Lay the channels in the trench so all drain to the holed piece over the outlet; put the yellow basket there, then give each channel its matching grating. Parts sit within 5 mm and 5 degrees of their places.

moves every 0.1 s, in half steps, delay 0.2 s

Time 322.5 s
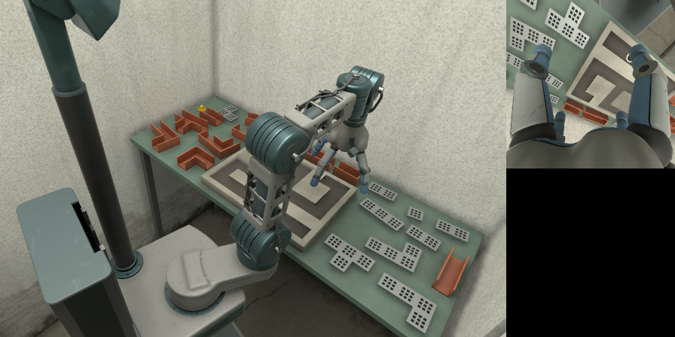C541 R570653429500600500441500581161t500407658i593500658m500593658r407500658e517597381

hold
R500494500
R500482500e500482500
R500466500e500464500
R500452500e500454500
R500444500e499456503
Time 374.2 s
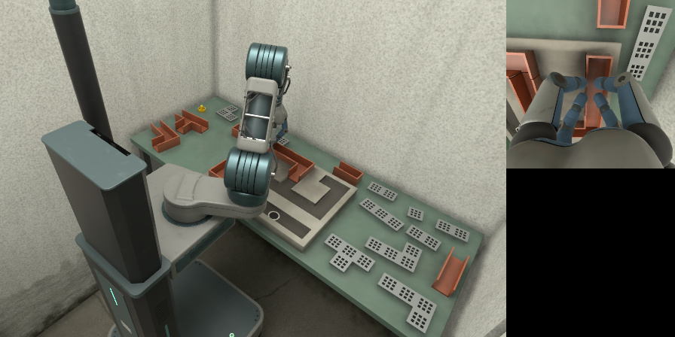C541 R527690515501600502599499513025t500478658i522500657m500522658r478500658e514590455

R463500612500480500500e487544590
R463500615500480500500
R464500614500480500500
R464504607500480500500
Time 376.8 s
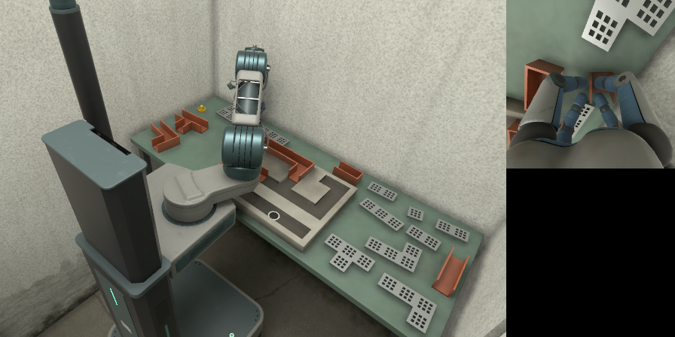C541 R512703564500600500589500545024t500479658i522500657m500521658r479500658e507613496

Rt500506500i495500500m500495500r506500500
Rt500506500i495500500m500495500r506500500
Rt500506500i495500500m500495500r506500500
Rt500506497i492500496m500492496r508500496
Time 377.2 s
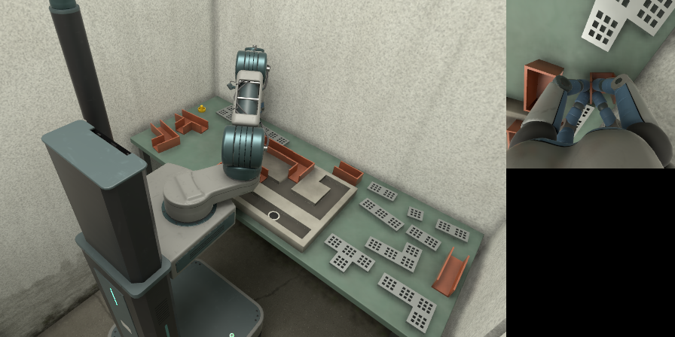C541 R512703564500600500589500545010t500487658i516500658m500516658r486500658e507613496

Rt500516489i476500485m500475484r524500484
R500502500t500526481i463500471m500462471r537500470
Rt500528479i460500467m500460466r540500465
R500498500i462500468m500461467r539500466
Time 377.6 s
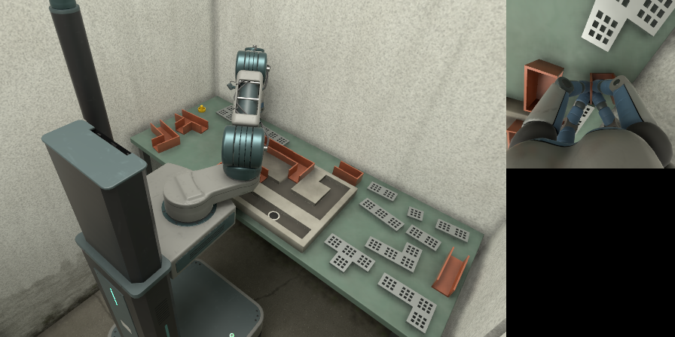C541 R512703564500600500589500545005t500489657i513500656m500513657r489500657e507613496

R500486500t500526481i462500469m500462468r539500467
R501472494
R504448476500502500500e505474471
R505430453500506500500
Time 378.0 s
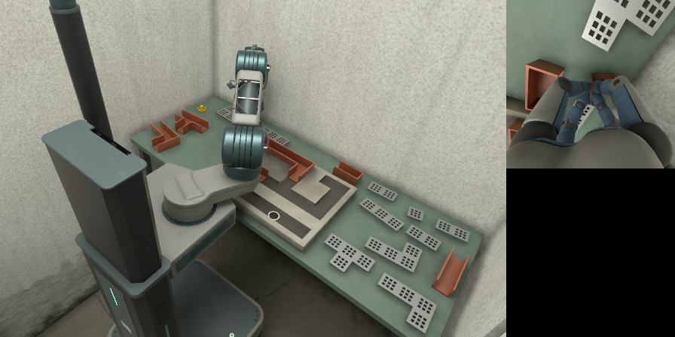C541 R512700563500600500589500545004t500490656i512500656m500512656r490500657e507611495

R508430421500508500500
R511442395500510500500
R512464380498510501500
R514484374498510501500
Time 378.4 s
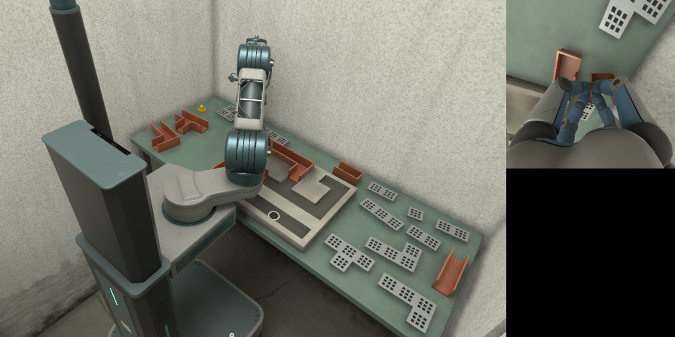C541 R513687548500600501592499540004t500490656i512500656m500512656r490500657e508600479

R512498373498510501500
R512500373498510501500
R514500374498510501500
R514500374498510501500
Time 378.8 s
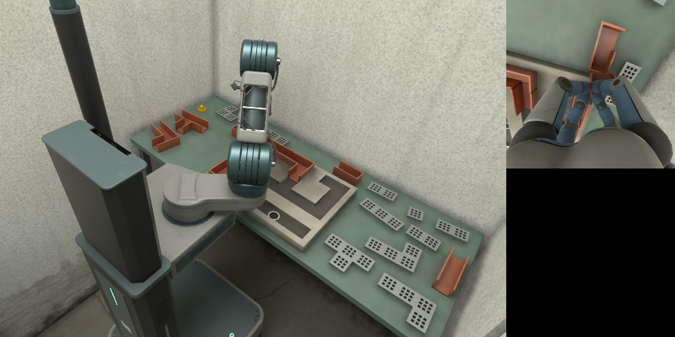C541 R516685521500600501594499533004t500490656i512500656m500512656r490500657e510589456

R514500374498510501500
R514500374499510498500
R514500374499510498500
R512500375498510501500
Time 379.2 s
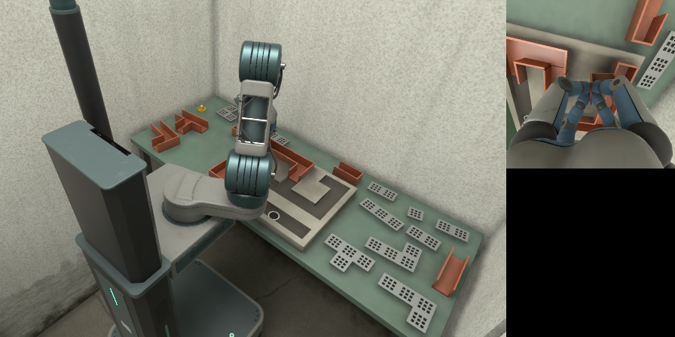C541 R519685495501600501597499526004t500490656i512500656m500512656r490500657e509582433

R512498375498510501500
R514500374498510501500
R515500376498510501500
R515500376498510501500e456496402
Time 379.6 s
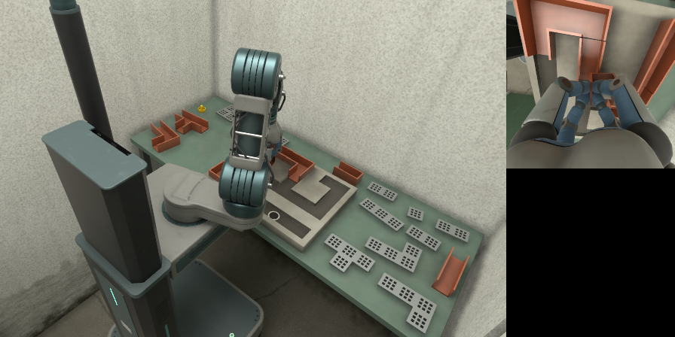C541 R522685468501600501598499519004t500490656i512500656m500512656r490500657e505578410

R514500374498510501500e443498408
R510502376500510500500e437498422
R512516390499510498500e442500447
R511532407497510499500e459502474
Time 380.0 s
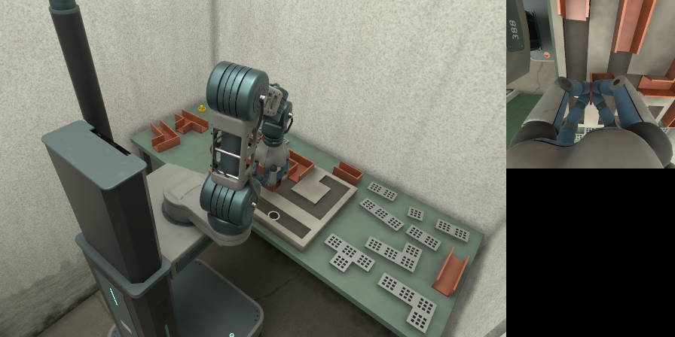C541 R524685441501600502599499512004t500490656i512500656m500512656r490500657e494577390

R507534438e480504494
R505528468500504500500e493504504
R502514489
R501504497
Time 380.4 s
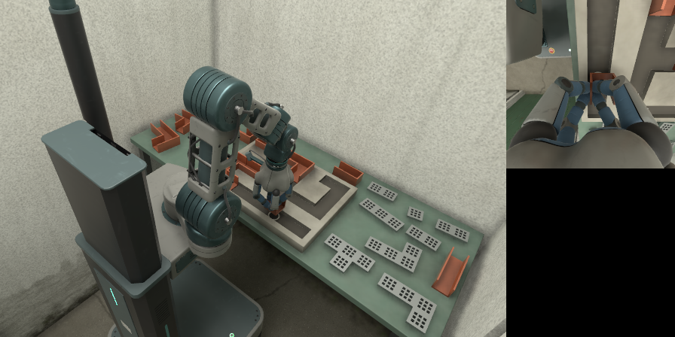C541 R526692427501600501600499507004t500490656i512500656m500512656r490500657e489578388

R500500500
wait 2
R500502500499500503500
R502506499
R502514499
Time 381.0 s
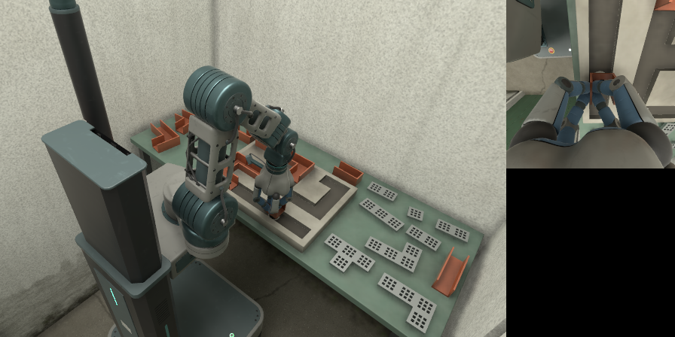C541 R526692427500600501600500507004t500490656i512500656m500512656r490500657e489578388

R500520500
R498524501
R500522500
R500514500
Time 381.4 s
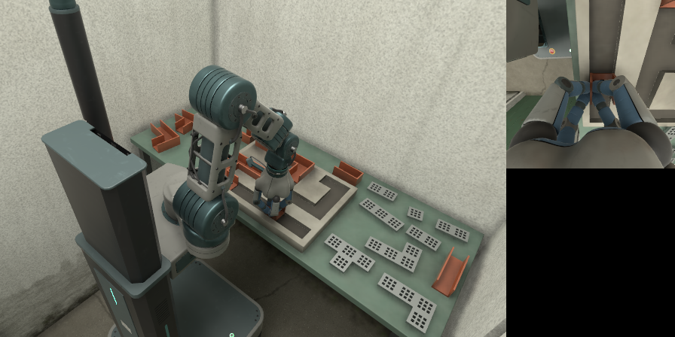C541 R526696427500600501600500507004t500490656i512500656m500512656r490500657e492579390

R500506500
hold
R500502500
hold
hold
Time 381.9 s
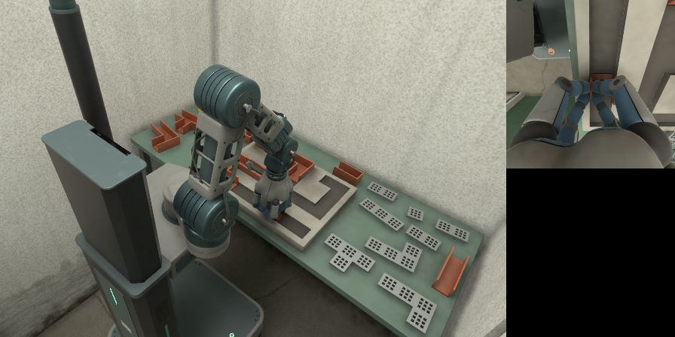C541 R526698427500600501600500507004t500490656i513500656m500512656r489500657e493579392

Rt500514492i479500486m500478486r522500485
Rt500499500i499500500m500499500r499500500
Rt500498500i502500500m500502500r498500500
Rt500496500i504500500m500504500r496500500
Rt500493500i507500500m500507500r492500500
Rt500492500i508500500m500508500r492500500
hold
Ri501500500m500501500r498500500
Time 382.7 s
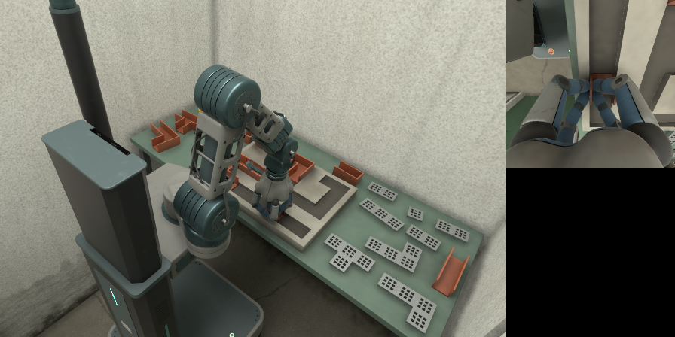C541 R526698427500600501600500507017t500483657i519500657m500518657r483500657e493579392

R500492500t500500501i499500501
R500480500
R498468504
R492460510
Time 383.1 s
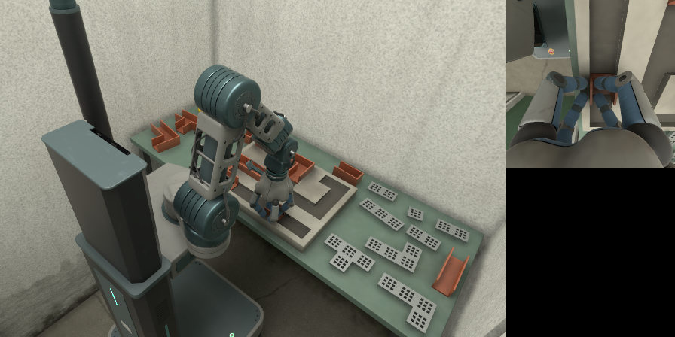C541 R526697427500600501600500507024t500479657i522500657m500521657r479500657e492579390

R478466524500502500500t500488500i512500500m500512501r488500500
R459482543t500476500i524500500m500524501r476500501
R442496564498502501500t500472500i530500500m500530500r470500500
R427502579498504501500t500479500e506504532
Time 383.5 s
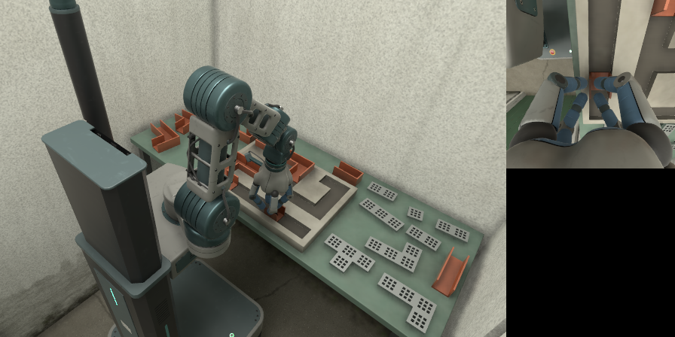C541 R523690430500600501600500506036t500472658i527500658m500527658r473500657e488578387

R420502586e509504539
R416500588501504502500e525502546
R419500588e540500558
R421500587501502502500e544500571
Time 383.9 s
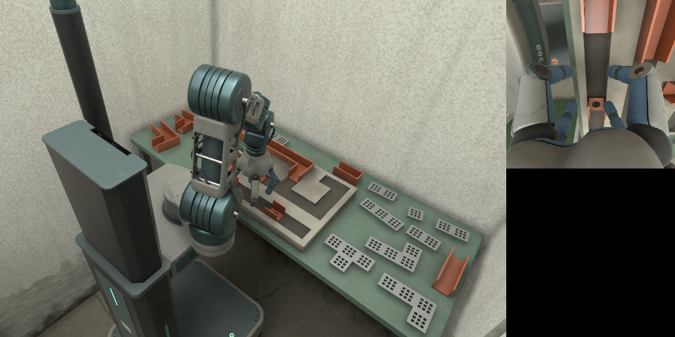C541 R507690447500600500600500503087t500447658i552500658m500552657r448500657e492578396

R419500588500504500500e539502585
R419500588e529504596
R418500587501502502500e517504603
R416500588501502502500e504502609
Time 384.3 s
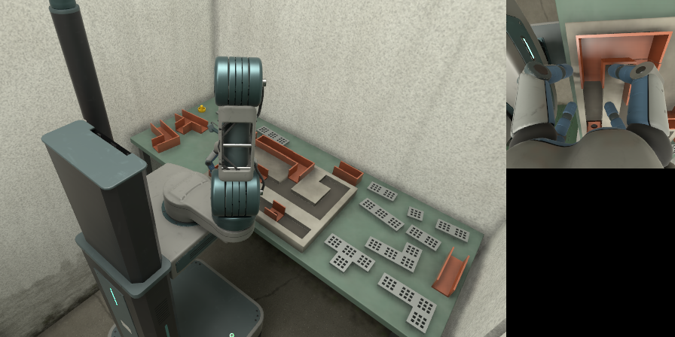C541 R490690465500600500600500501088t500447658i553500658m500553657r447500657e499579414

R416500588501504502500e491506611
R416500588
R416500588502502499500
R418500587502502499500
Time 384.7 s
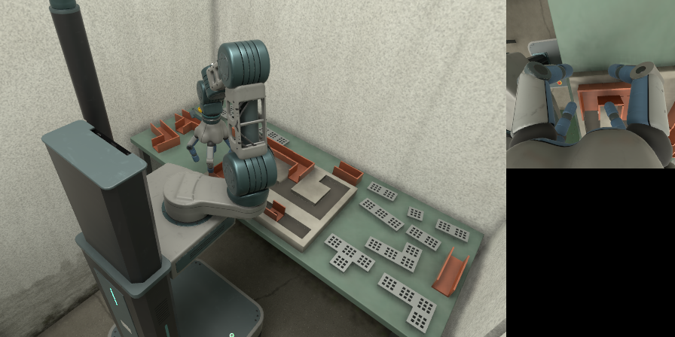C541 R473690484500600500600500498088t500447658i553500658m500553657r447500657e498581436

R418500587501502502500
R418500587501502502500
R418500587501502502500
R418500587501502502500
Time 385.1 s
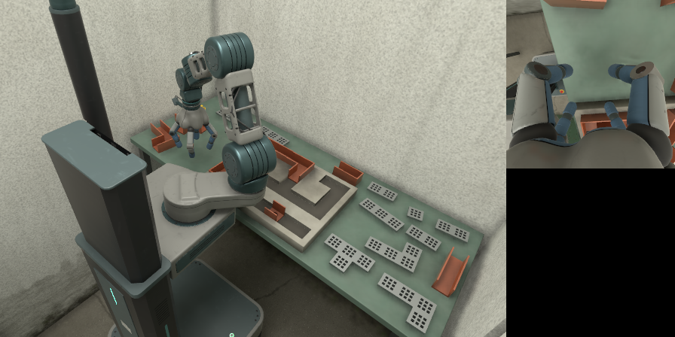C541 R455690503500600499600500496088t500447658i553500658m500553657r447500657e487586455

R425504582502504499500
R433512573
R450520554501502502500
R470524531501502502500
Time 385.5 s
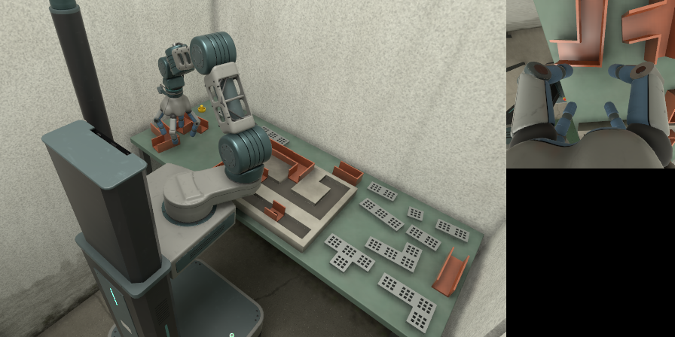C541 R438691521500600499600500494088t500447658i553500658m500553657r447500657e476593472

R487520513
hold
R501502502
hold
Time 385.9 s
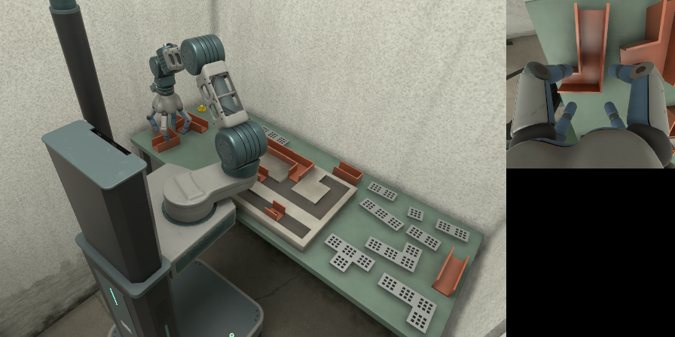C541 R432695527500600499600500493088t500447658i553500658m500553657r447500657e472597477

hold
hold
R502502499
R502506499502502499500
R502518499
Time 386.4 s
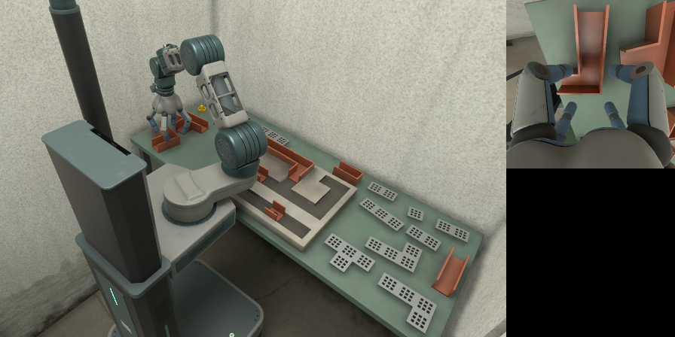C541 R433695527500600499600500493088t500447658i553500658m500553657r447500657e472597477

R500528500
R500530500
R500526500
R500518500e498512501
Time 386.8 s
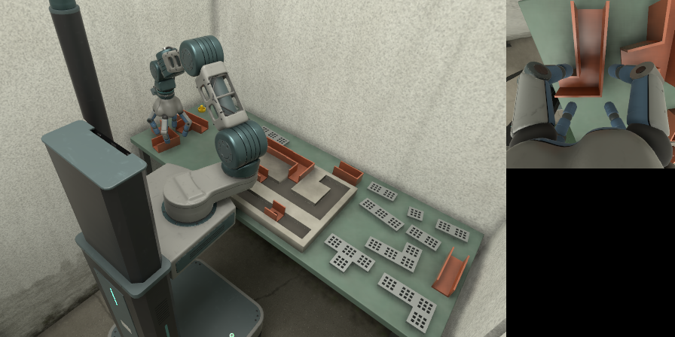C541 R433699527500600500600500492088t500447658i553500658m500553657r447500657e471598478

R500508500t500505499i494500499m500494500r506500500e502508496
Ri492500499m500490500r510500500
R500500500t500505500i495500500m500495500r505500500
Rt500505500i495500500m500495500r505500500
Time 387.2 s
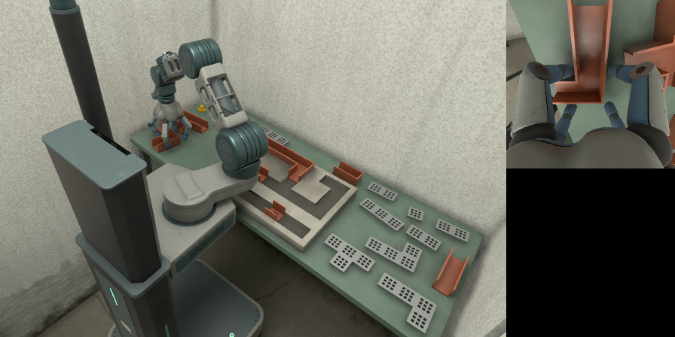C541 R433703527500600500600500492083t500449657i551500657m500550657r449500657e471600478

Rt500505500i496500500m500497500r501500500
Rt500501500i498500500r503500500
Rt500508498i487500497m500487497r515500497
Rt500516495i475500492m500476492r527500491
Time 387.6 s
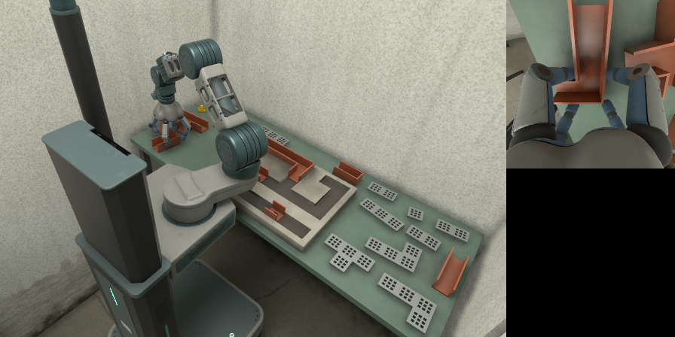C541 R433703527500600500600500492072t500454657i546500657m500544657r454500658e471600478

R500498500t500520493i470500489m500472489r531500488
R502486499t500520494i474500491m500477491r526500490
R505472497500502500500i478500493m500480493r523500492
R520448487501506502500i478499492m500480493r523499492
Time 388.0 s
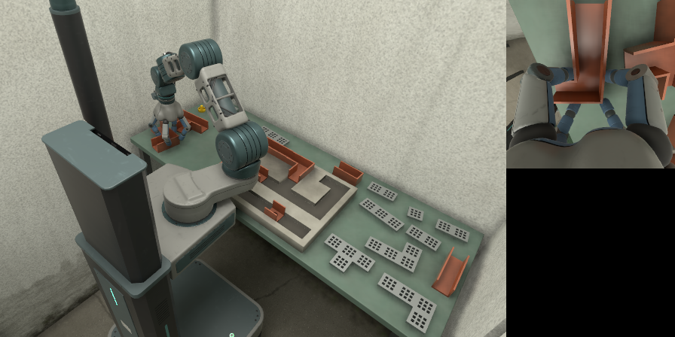C541 R433703527500600500600500492066t500453657i540500656m500537656r461500656e471600478

R537430473501514502500i477499492r523499492
R563428454500522500500i477499492r523499492
R585442440500526500500i477498492r523498492
R598466431498530501500i477498492r523498492
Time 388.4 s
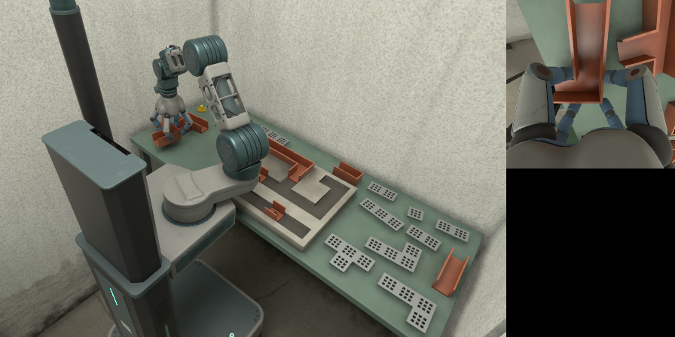C541 R438691523500600501599500485066t500453657i540500656m500537656r461500656e479592469

R601488427498530501500i477498492r523498492
R601498427497530499500i477497492r523497492
R601500427499532498500i477497492r523497492
R603498428500532500500i477497492r523497492
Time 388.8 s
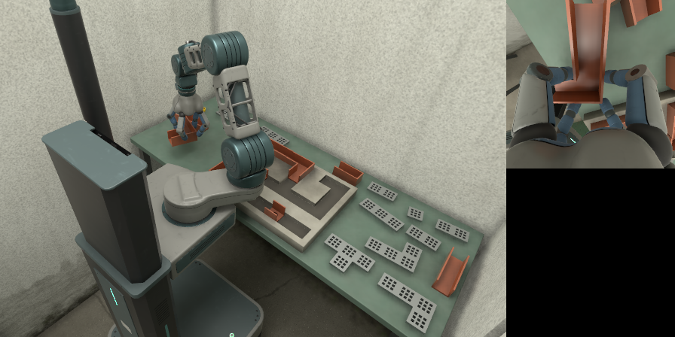C541 R459685508499600501593501464065t500453657i540500656m500537656r461500656e492584451

R602498426500530500500i477496492r523496492
R601498427497530499500i477496492r523496492
R600500430497530499500i477496492r523496492
R602500429499532498500i477495492r523495492
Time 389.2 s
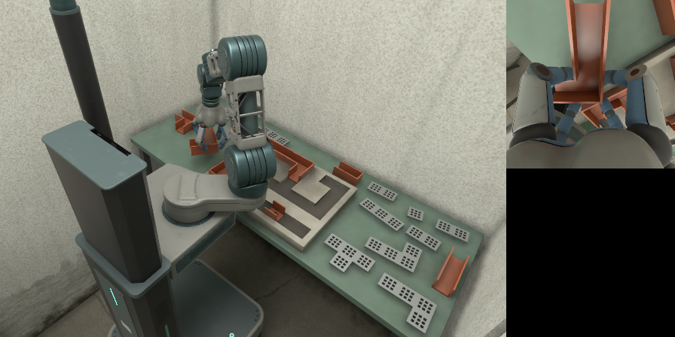C541 R481685493499600501583501444065t500453657i540500656m500537656r461500656e502580433

R602498429500532500500i477495492r523495492
R602498429500530500500i477495492m500481493r523495492
R602500429499530498500i477495492r523495492
R599500428499530498500i477495492r523495492
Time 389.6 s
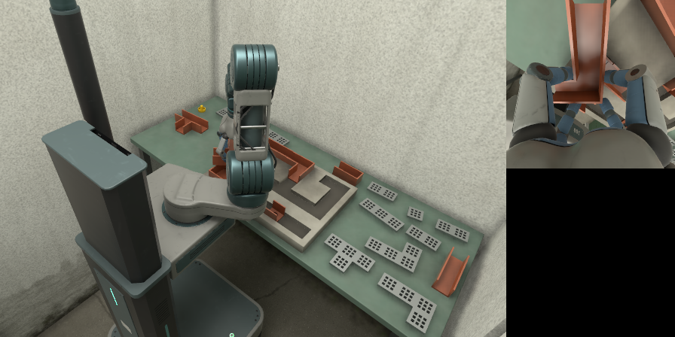C541 R502685478499600501568501426065t500453657i540500656m500537656r461500656e506578417

R599498428499532498500i477494492r523494492
R602498429500532500500i477494492m500482494r523494492
R602498429500530500500i477494492r523494492
R602498429499530498500i477494492r523494492
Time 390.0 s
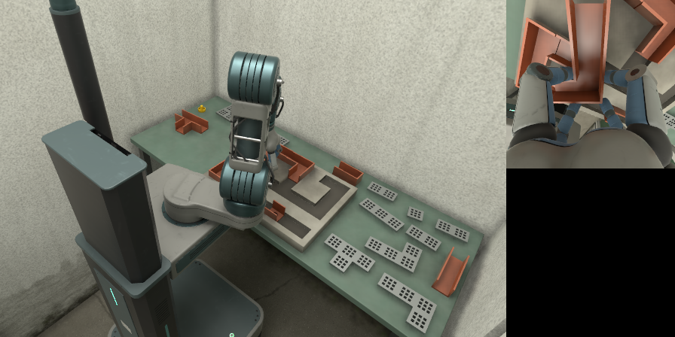C541 R521685464500600500552500414066t500453657i540500656m500537655r461500656e505578408

R602498429499530498500i477494492r523494492
R600500430499532498500i477493492r523493492
R598502431501530497500i477493492r523493492e528508491
R590514437501528497500i477493492m500483495r523493492e537512495
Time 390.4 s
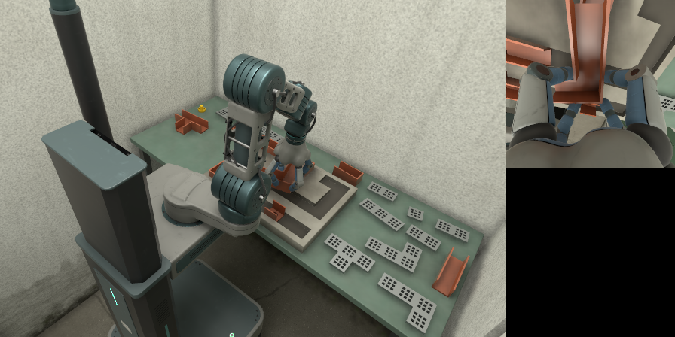C541 R545685447499600500528500404066t500453657i540500656m500537656r461500656e507578403

R574526445499526498500i477493492r523493492e543514503
R550532467499518498500i477493492r523493492
R526526485501508497500i477493492r523493492
R508514495i477492492m500484495r523492492
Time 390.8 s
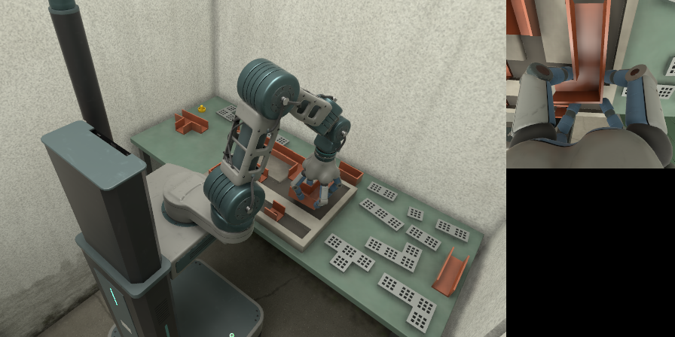C541 R563689434499600500509500400066t500453657i540500656m500537656r461500656e516581404

Ri478492492r523492492
R501498502500500500500i478492492m500485495r522492492
Ri478492492r522492492
Ri478492492r522492492
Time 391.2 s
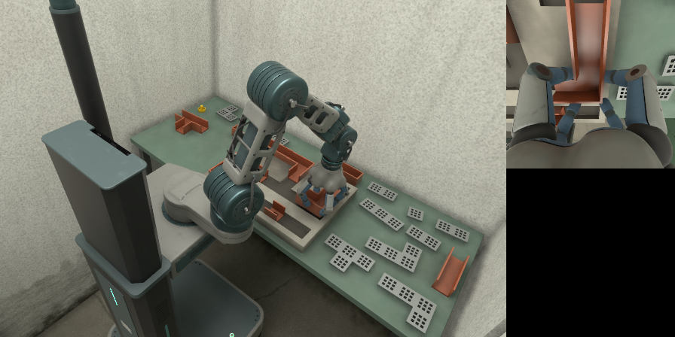C541 R565692433500600500507500400066t500453657i540500656m500537656r461500656e517582404

Ri478492492m500486495r522492492
Ri478491492r522491492
Ri478491492r522491492
Ri478491492r522491492
R499500498502500499500i478491492r523491492
R499504496503502498500i477491492m500486496r523491492
R499508496i477491492r523491492
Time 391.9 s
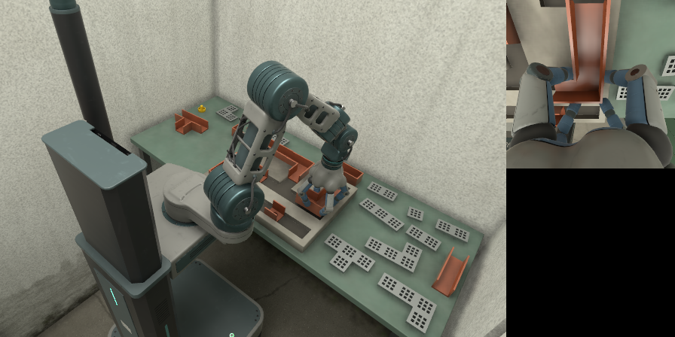C541 R565692433500600500507500400066t500453657i540500656m500537656r461500656e517582404

R499516496i477490492m500487496r523490492
R500520500i478490492r522490492
R500520500t500522493i478490491r522490492
R500516500i478490491r522490492
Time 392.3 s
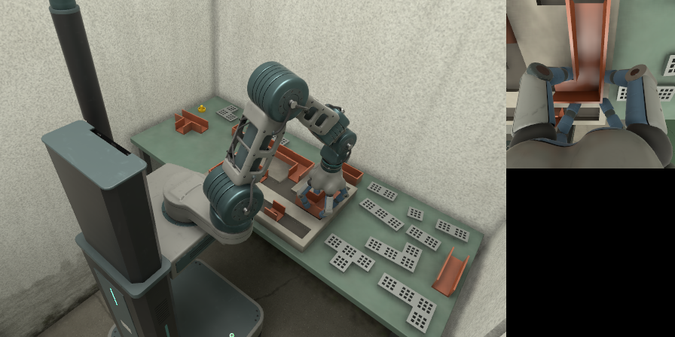C541 R565695432501600501506501400066t500453657i540500656m500537656r461500656e518582404

R500510500i478490491r522490492
Ri477490492r523490492
R500500500i477490492r523490492
Ri477490492r523490492
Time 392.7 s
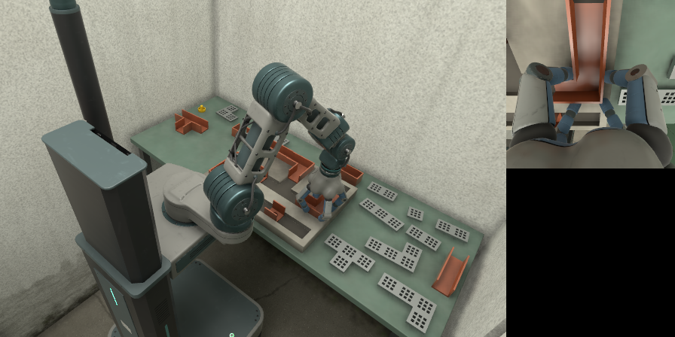C541 R565698432500600501506501400066t500453657i540500656m500537656r460500656e520583405

Ri477490492r523490492
Ri477490492r523490492
Ri477490492r523490492
Ri477490492r523490492
Rt500517495i483497494m500490497r517497494
Rt500506499i494497499m500497499r506497499
Rt500499500i501500500m500501500r499500500
Rt500497500i503500500m500503500r497500500
Rt500496500i505500500m500505500r495500500
Rt500492501i513500501m500515501r487500501
Rt500491501r488500501
Rt500497501i508500501r492500501
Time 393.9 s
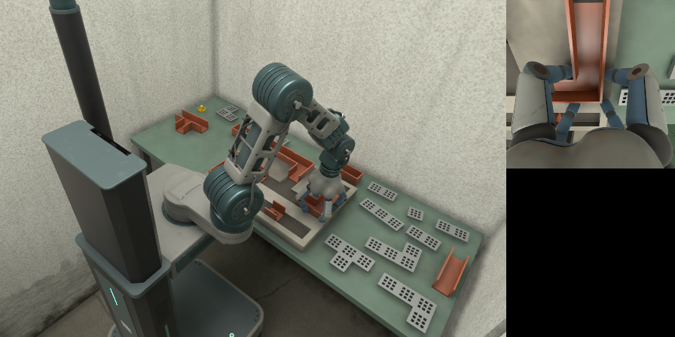C541 R565698432501600501506501400079t500446657i546500657m500544656r454500657e520583405

R500498500t500503500
R500488500m500502500
R500474500
R505464497
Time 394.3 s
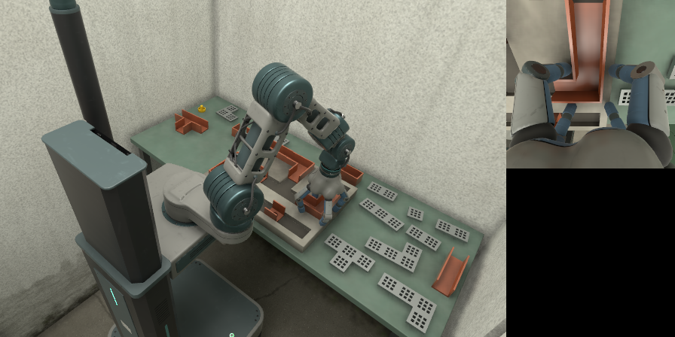C541 R565697432501600501506501400090t500445658i554500657m500553657r446500657e519583405

R516462492499500498500t500506500i494500500m500494500r506500500
R538476478t500512500i488500500m500488500r512500500
R563490464498500497500t500512500i488500500r512500500
R583500451498500494500t500512500i488500500m500489500r512500500
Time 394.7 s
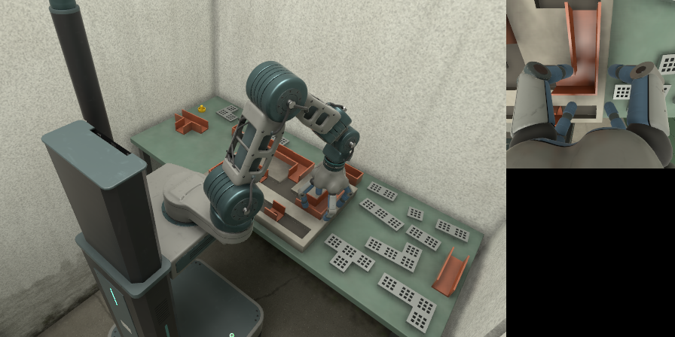C541 R569690430502600501506501400079t500451658i549500658m500549657r451500658e517581402

R595500445498500494500t500512500i488500500m500489500r512500500
R599500443498500494500t500512500i488500500m500489500r512500500e553530487
R600500442498500494500t500513500i487500500m500489500r512500500
R599500440498500494500t500506500i488500500m500489500r512500500
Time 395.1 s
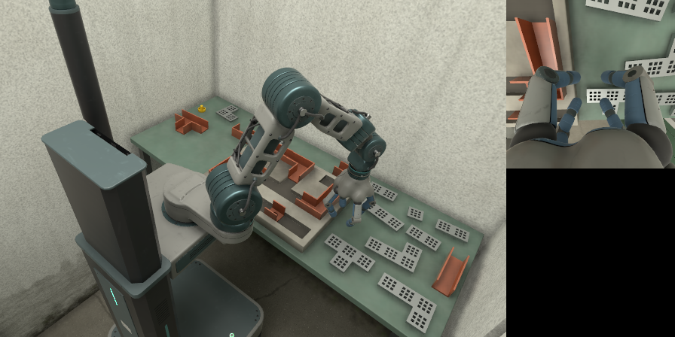C541 R588690419505600500506500400049t500467658i534500658m500535657r466500658e527586401

R599500443497500492500t500506500i494500500m500494501r506500500
R600502444497500492500i496500500m500496501r505500500
R600500442497500492500t500503499i496500499m500498499r504500499
R600500442498500494500t500508497i488500495m500489495r512500495
